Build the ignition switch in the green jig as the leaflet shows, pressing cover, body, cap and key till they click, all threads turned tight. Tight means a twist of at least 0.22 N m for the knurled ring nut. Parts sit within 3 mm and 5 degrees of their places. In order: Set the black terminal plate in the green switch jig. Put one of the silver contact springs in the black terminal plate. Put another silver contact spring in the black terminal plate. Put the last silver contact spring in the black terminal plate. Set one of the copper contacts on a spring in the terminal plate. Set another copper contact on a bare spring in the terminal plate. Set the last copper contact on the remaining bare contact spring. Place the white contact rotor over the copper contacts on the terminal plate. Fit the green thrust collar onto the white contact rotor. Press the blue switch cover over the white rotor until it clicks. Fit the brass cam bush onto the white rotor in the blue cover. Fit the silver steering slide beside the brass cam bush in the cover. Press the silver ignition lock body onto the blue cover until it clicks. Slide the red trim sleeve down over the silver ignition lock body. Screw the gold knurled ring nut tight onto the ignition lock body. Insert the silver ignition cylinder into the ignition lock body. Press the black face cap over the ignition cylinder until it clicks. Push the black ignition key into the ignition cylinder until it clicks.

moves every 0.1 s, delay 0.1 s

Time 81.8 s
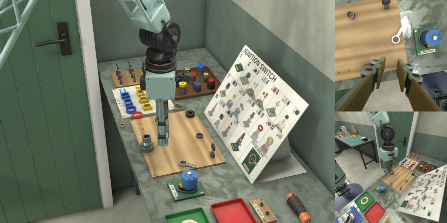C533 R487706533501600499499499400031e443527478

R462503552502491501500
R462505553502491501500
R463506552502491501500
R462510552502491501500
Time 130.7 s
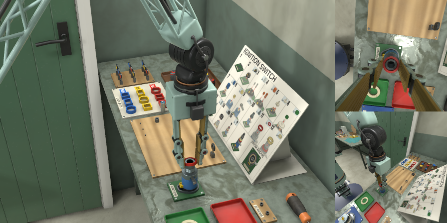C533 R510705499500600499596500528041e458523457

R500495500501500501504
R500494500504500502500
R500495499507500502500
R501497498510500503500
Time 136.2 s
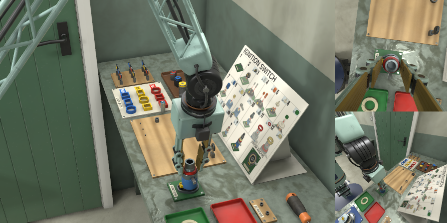C533 R510708498493598520596501528048e465523448

R497461511499499500504
R493470530498494500500
R489487550498489500500
R487500562497485500500
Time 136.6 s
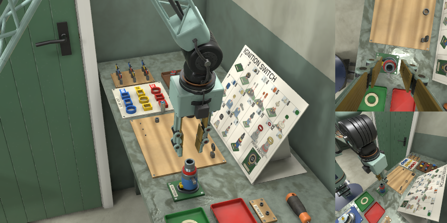C533 R508694507493598518594501533052e456518451

R485501563497482500500
R485500563498481501500
R486502563498482501500
R486501562499482501500
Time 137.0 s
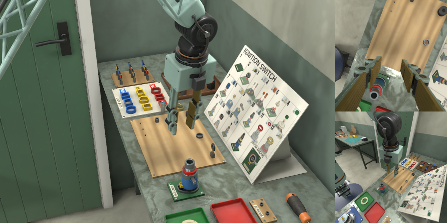C533 R504694533488599509583504556052e454528470

R485501562500481502500
R485503562500481503500
R485505563500482503500
R485506563501482504500
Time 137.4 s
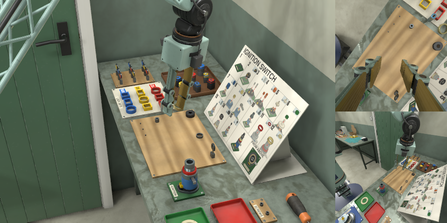C533 R499695560483599502564509576052e453542488

R486508561502482505500
R487511560502482505500
R487515558502483506500
R487519553503484506500
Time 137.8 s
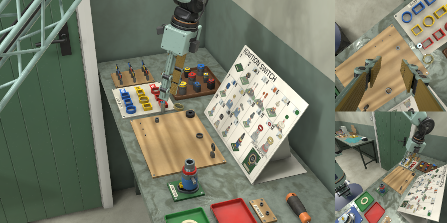C533 R494697586477597495540514591052e454564506

R489524547504486506500
R491526537504489505500
R494529526503493504500
R496526515503497503500
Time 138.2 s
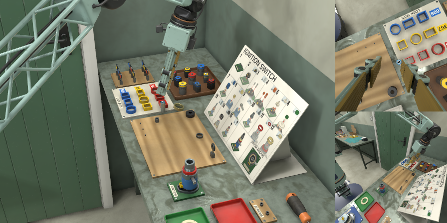C533 R490707604471595491521515597052e455589518

R498520507
R500509502
R500504500502500500500
R500501500
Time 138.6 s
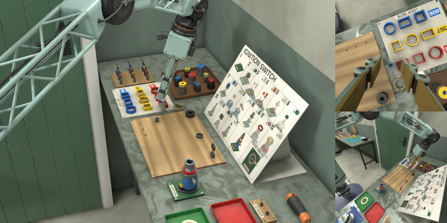C533 R490713607469595493519514597052e456592519

hold
hold
B506500500
B519500500
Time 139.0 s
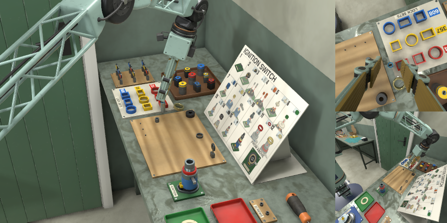C533 R490713607470595493518513597052e457592519

B533500500
B542500500
B541500500
B531500500
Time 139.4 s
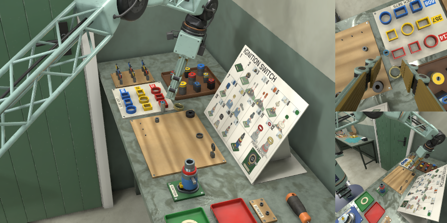C533 R504713611470595494519512597052e472591523

B515500500
hold
hold
hold
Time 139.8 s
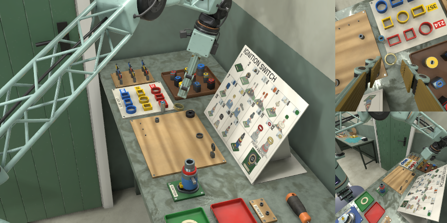C533 R509714612469595493518513597052e476592524

hold
hold
R496507499500504499500
R493515498499509498500
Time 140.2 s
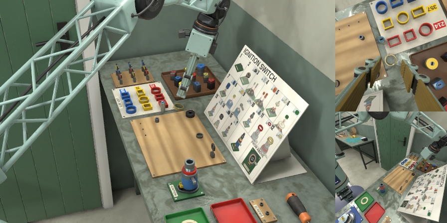C533 R509714612470595494519512597052e475591524

R491521498499512497500
R491523499499513496500
R493521499500512496500
R495518499500509497500
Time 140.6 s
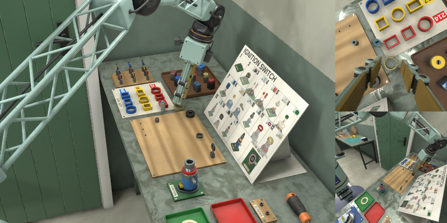C533 R505723612473596497536513592052e473588525

R497512499
R498507500
R499503500
hold
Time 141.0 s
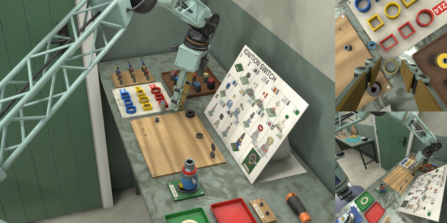C533 R504728612474597498542513590052e472588525

R500500500500500500481
hold
hold
hold
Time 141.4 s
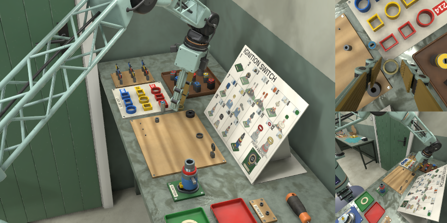C533 R504728611474597498542513590040e472588525

hold
hold
R500500500500500500493
R500500500500500500504
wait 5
R500491500
R500479499
